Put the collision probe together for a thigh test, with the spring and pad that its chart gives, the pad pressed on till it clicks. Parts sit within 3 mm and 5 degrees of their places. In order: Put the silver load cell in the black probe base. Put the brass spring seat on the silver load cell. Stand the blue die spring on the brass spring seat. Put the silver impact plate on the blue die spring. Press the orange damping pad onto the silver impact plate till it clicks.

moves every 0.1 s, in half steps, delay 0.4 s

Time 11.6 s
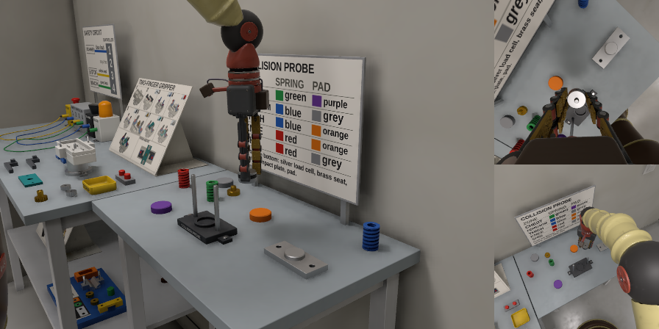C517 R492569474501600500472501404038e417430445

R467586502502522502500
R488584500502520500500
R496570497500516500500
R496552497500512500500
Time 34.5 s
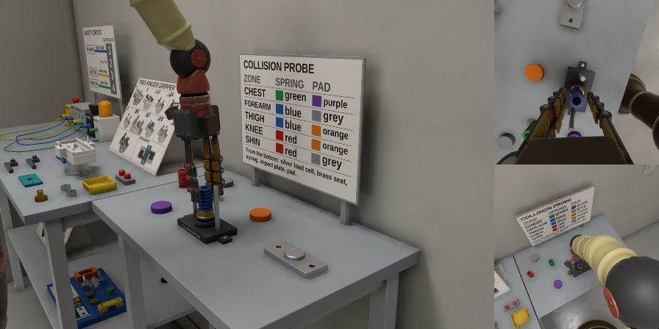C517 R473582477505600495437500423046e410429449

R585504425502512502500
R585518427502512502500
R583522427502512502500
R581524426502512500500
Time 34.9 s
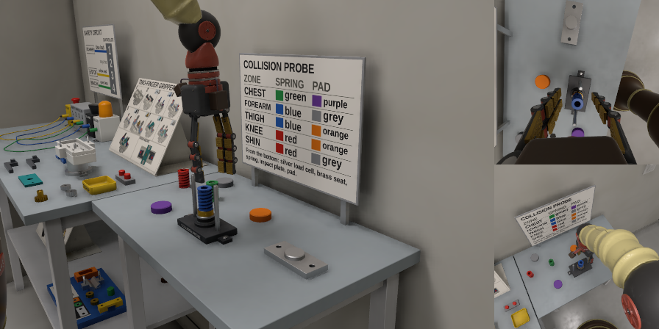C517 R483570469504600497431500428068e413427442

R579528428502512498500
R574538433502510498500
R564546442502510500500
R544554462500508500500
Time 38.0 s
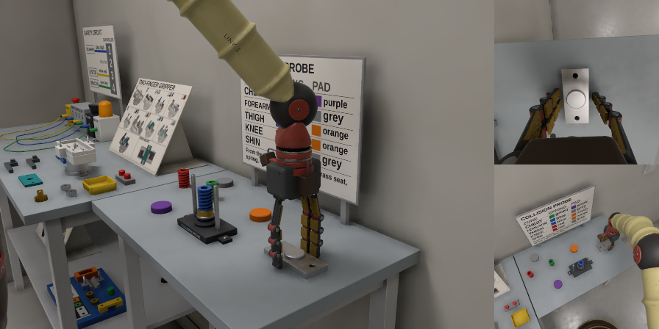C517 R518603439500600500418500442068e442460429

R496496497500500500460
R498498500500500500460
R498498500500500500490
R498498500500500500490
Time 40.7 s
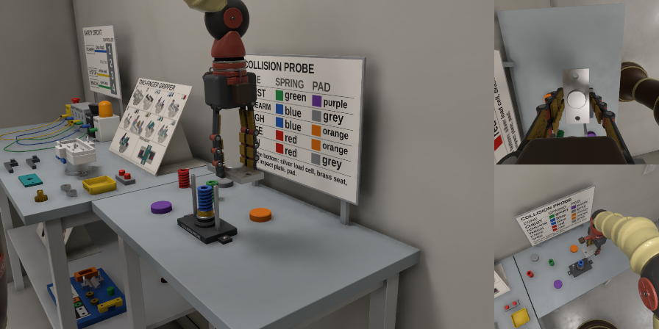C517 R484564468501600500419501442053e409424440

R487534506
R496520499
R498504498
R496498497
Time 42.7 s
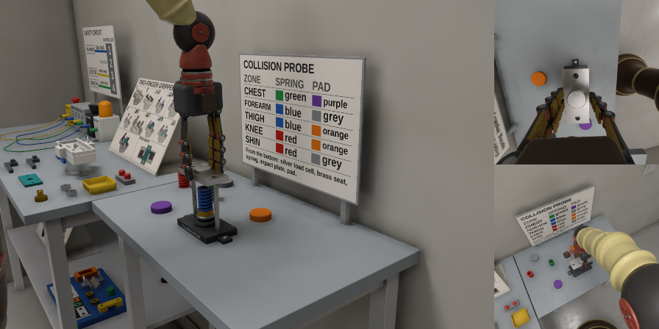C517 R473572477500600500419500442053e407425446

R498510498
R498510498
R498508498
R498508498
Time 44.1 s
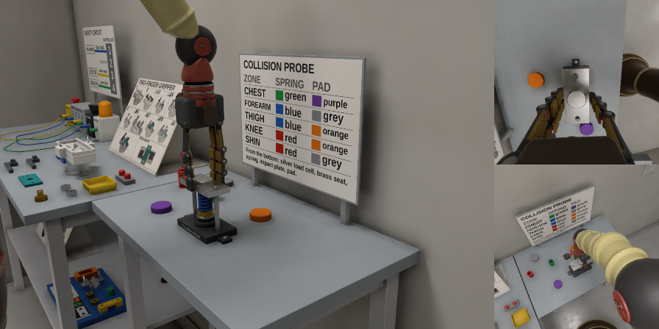C517 R473578477500600500419500442053e410429447

hold
hold
hold
hold
hold
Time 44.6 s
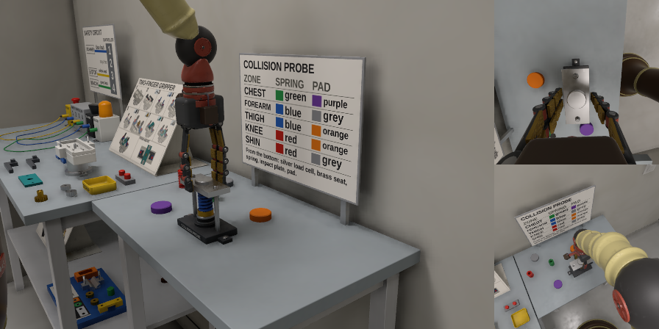C517 R473578478500600500419500442068e411429448

R498484498
R500470498
R516450504
R533444513
R567460529
R589490541500500500500
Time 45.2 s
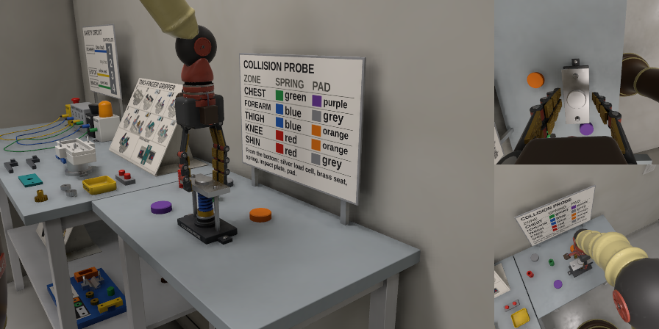C517 R473576478500600500419500442067e409427447

R599522546
R591540543
R572560532
R552570521
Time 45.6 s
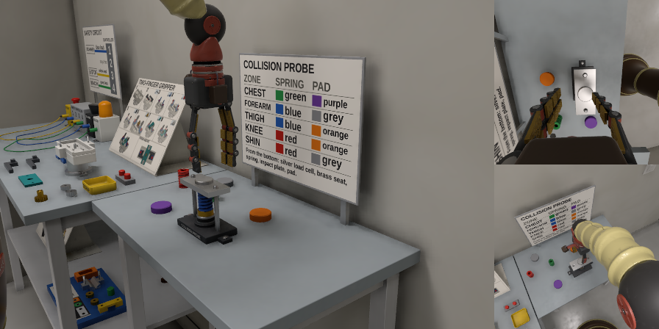C517 R483568482500600500419500442067e414430449

R527572510
R510560503
R500542500
R496526497
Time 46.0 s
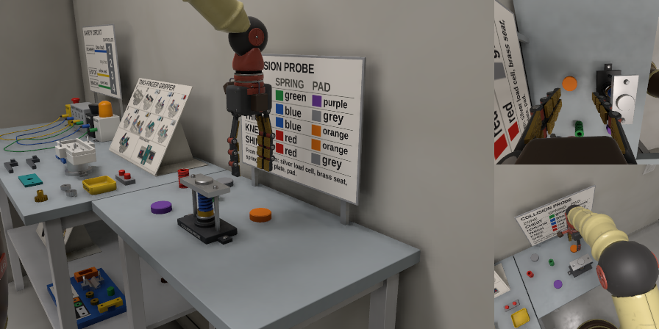C517 R502578491499600499419498442067e427447455

R498510498
hold
hold
hold
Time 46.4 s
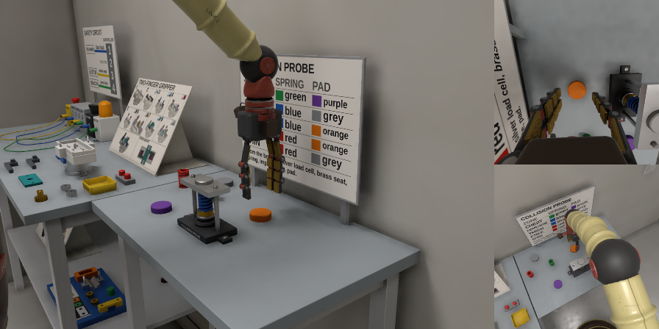C517 R504591492500600500419500442067e430454457

R496508497
R496522497
R497540495
R499546496
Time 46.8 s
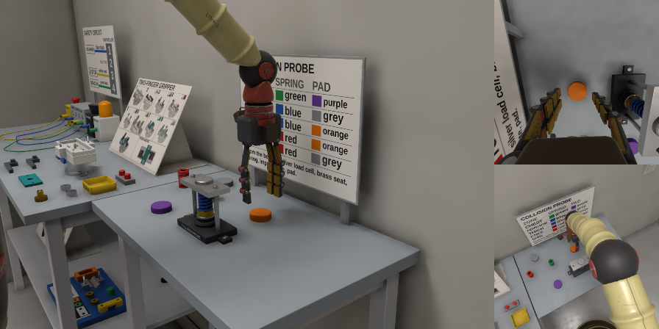C517 R504591492500600500419500442067e430454457

R497540495
R500522498
R498506498
hold
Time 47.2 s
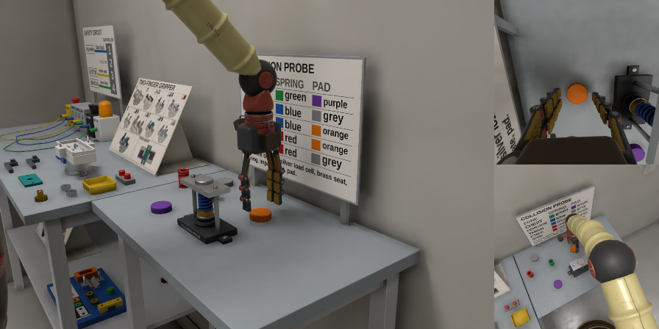C517 R504599492500600500419500442067e432459458

hold
R498496498500500500460
R498498498500500500460
R498496500500500500460
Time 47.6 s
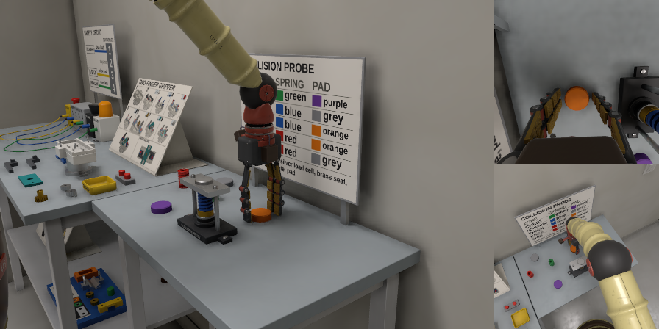C517 R504603492500600500419500442067e433461458

R498496498
hold
R498496498500500500460
R498496498500500500460
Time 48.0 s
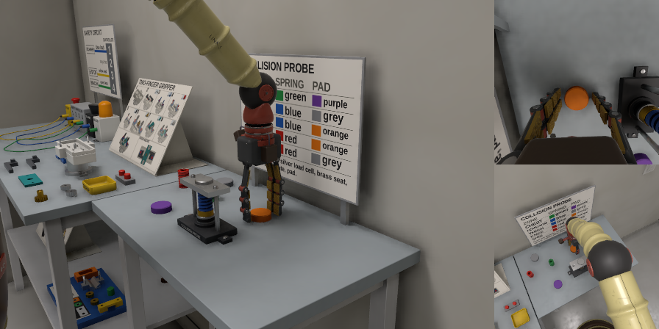C517 R504603492500600500419500442066e433461458

R498496498500500500490
R498496498502500500490
R498496498502500500490
hold
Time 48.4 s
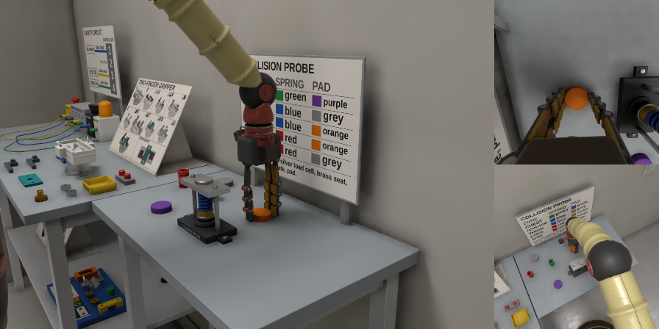C517 R504603492500600500419500442050e433461458

hold
hold
hold
R498486498
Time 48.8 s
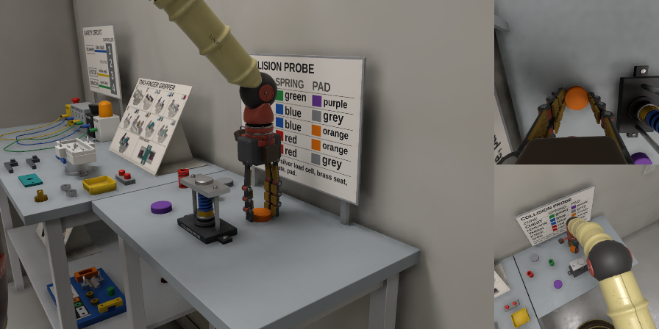C517 R504603492500600500419500442050e433461458

R498470498
R498444498
R497424495
R493404495
R485394492
R470396484
R451406475
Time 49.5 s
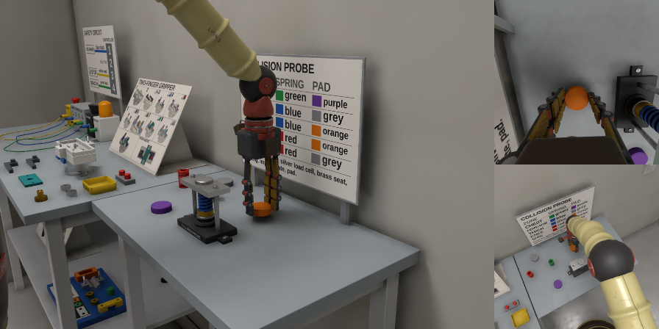C517 R504595492500600501419500442050e430454457

R430430464
R415452456
R408476453498500502500
R413490458
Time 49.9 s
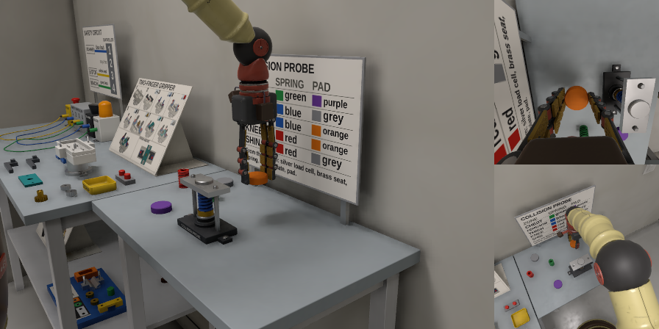C517 R500575490500600501419501442050e421438452

R428506466
R449516475
R474520484
R491516493
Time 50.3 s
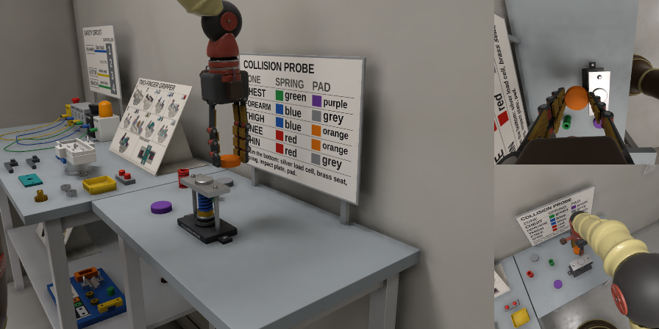C517 R482566481501600500419501442050e408426446

R498508498
R496502497
hold
hold
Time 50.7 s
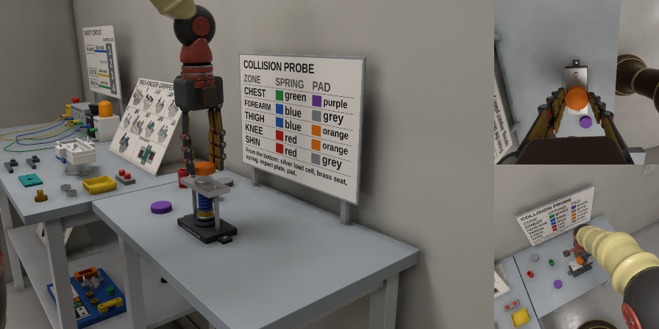C517 R473570477500600500419500442050e407425445

hold
hold
hold
R500500498
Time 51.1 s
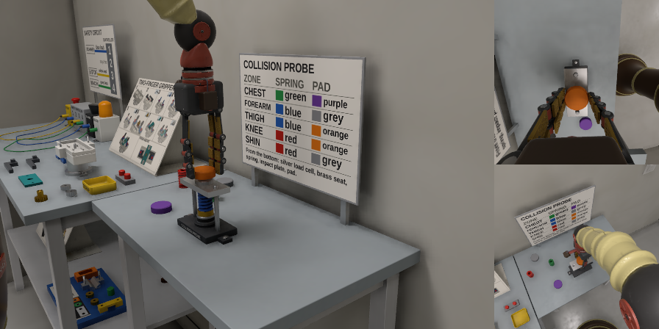C517 R473571477500600500419500442050e407425446

R500504498
R499508496
R499510496
R498510498
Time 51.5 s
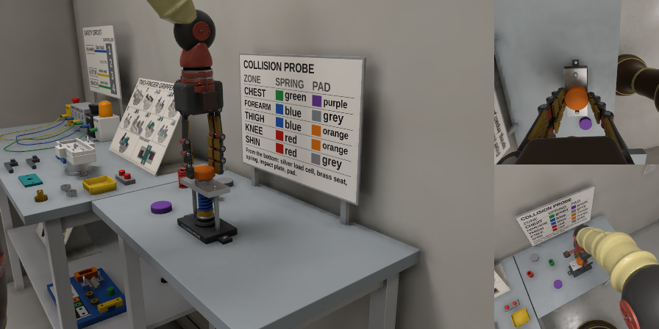C517 R473571477500600500419500442050e407425446

R498510498
R498508498
R498504498
R498504498
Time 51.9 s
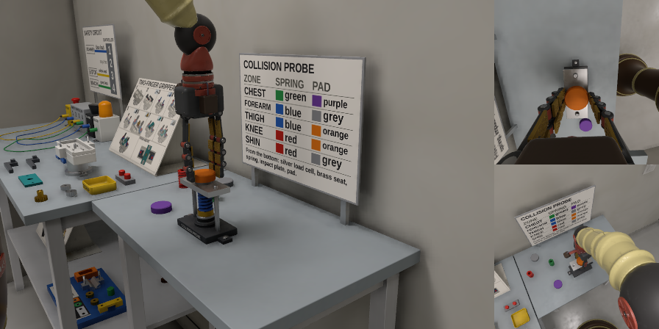C517 R473573477500600500419500442050e408427446

R498506498
hold
hold
R498500498
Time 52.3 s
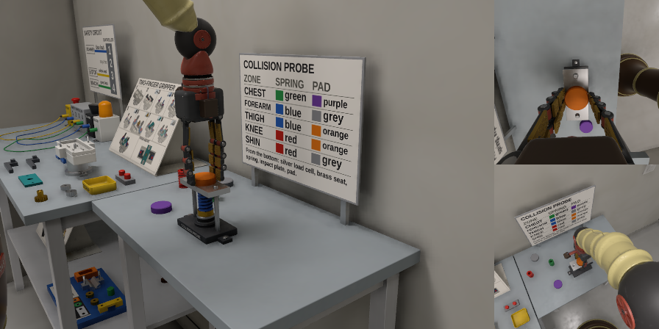C517 R473575477500600500419500442050e409427447

R498494498
R498490498
R498486498
hold
Re509494505
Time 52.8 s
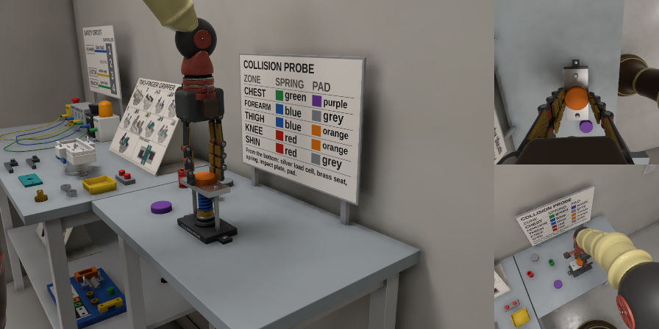C517 R473575477500600500419500442050e409427447

hold
hold
hold
hold
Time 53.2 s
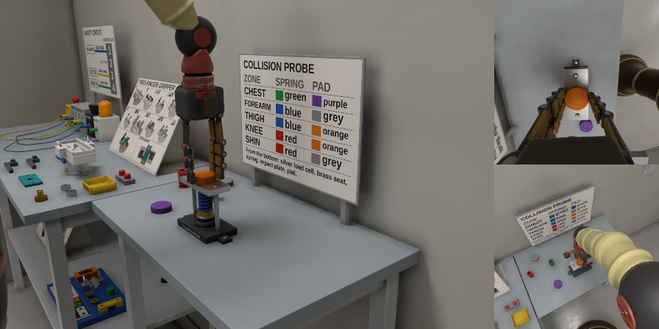C517 R473573477500600500419500442050e408426446

R499498496
R499502496
R498502498
R498500498
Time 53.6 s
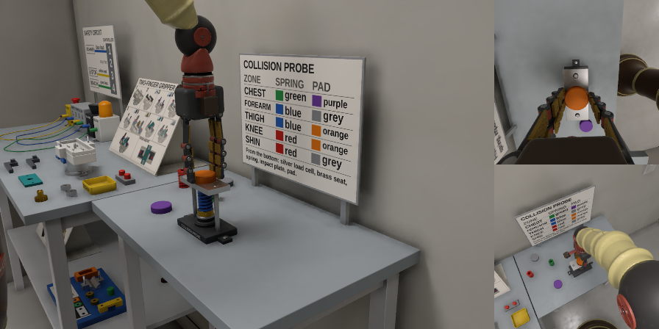C517 R474573477500600500419500442050e409426446

R498498498
hold
hold
R499496496500500500515
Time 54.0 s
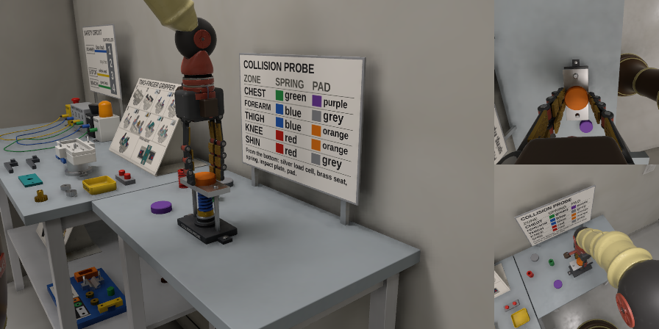C517 R474575477500600500419500442050e409427447

hold
hold
hold
R496498497
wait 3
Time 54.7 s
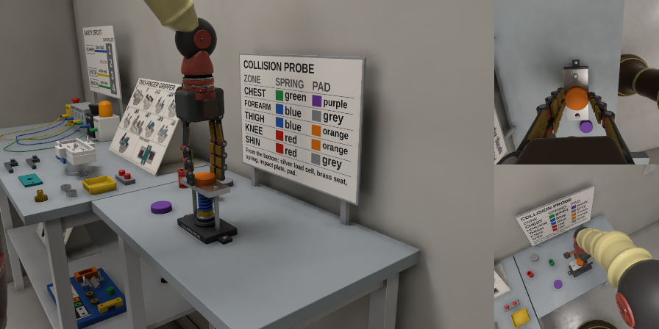C517 R474575477500600500419500442059e409427447

R498486498
R498474498500500500525
R498454498
R493436495
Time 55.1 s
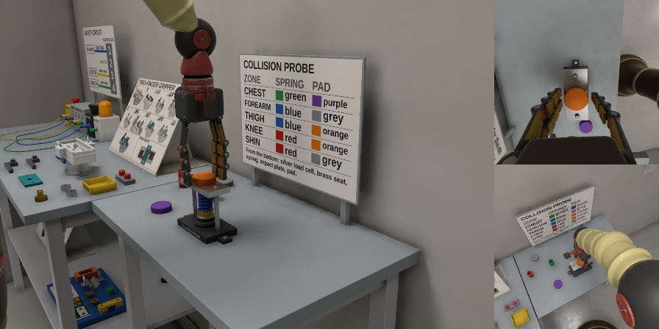C517 R473575477500600500419500442065e409427447

R485416490
R474408486
R466412483
R462424481
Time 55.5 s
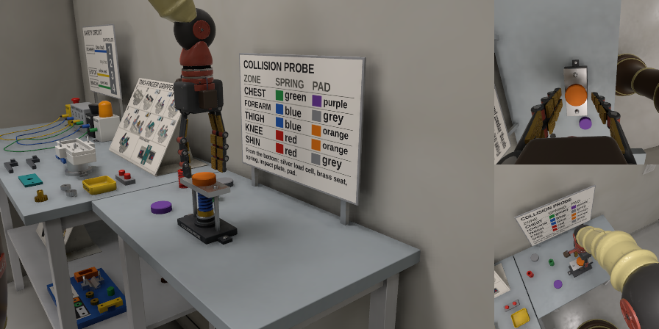C517 R473564477500600500419500442065e405422445

R466442481
R472456484
R480472487
R485482492
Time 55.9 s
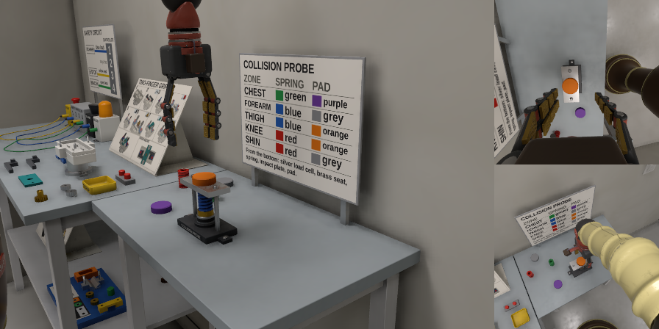C517 R467549474501600500419500442088e393412439

R493490495
hold
hold
hold
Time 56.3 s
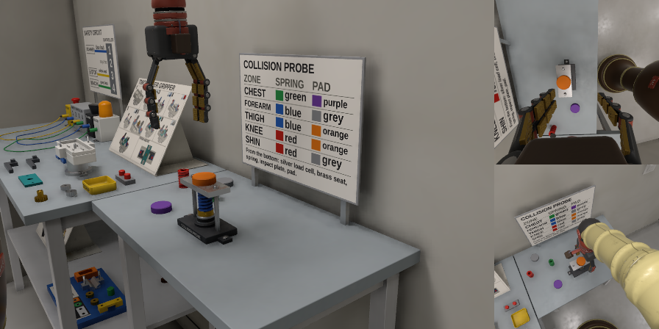C517 R462542472500600500419500442090e387408436

hold
hold
hold
hold
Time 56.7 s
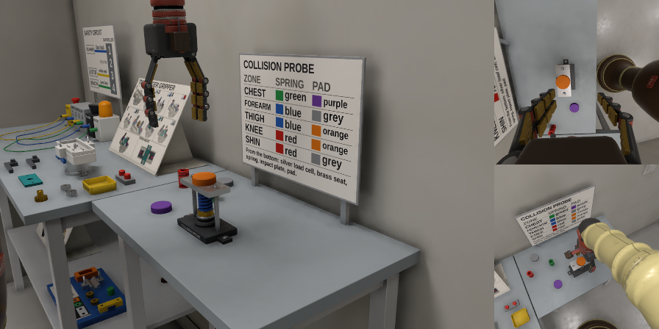C517 R462542472500600500419500442090e387408436

R498496498
hold
hold
hold
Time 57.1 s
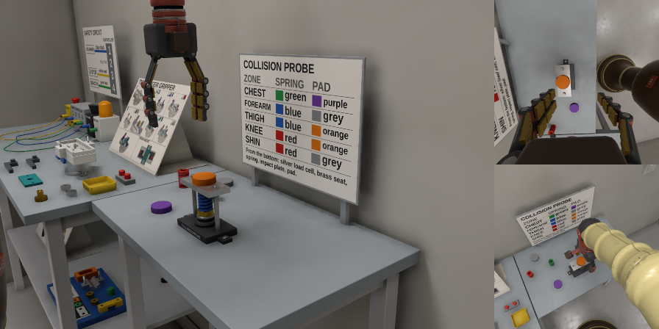C517 R462542472500600500419500442090e386408436

hold
hold
hold
hold
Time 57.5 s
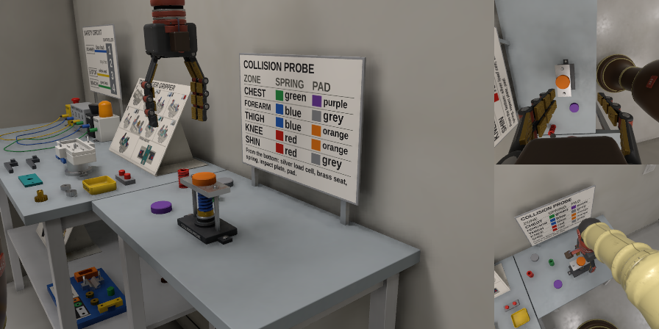C517 R462542472500600500419500442090e386408436

done
